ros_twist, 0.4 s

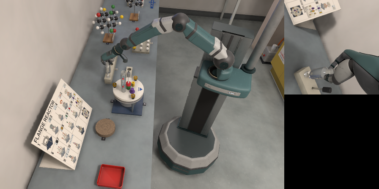R 153 -715 174, -28 -22 -93, 53 -85 4, 8, tips 15 29 125, 15 60 126, 7 44 74. Base. Camera 1177 -126 1173, -64 -20 -74, -35 93 5

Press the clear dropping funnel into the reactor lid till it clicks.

twist: {linear: {x: 0.000, y: 0.000, z: 0.006}, angular: {x: 0.00, y: 0.00, z: 0.00}}
gripper: {position: 0.000}
thumb: {thumb_x: 0.002, thumb_y: 0.027, thumb_z: -0.009}
index: {index_x: 0.005, index_y: -0.027, index_z: -0.010}
middle: {middle_x: 0.000, middle_y: 0.000, middle_z: -0.010}
cmd_vel: {linear: {x: 0.000, y: 0.000}, angular: {z: 0.000}}
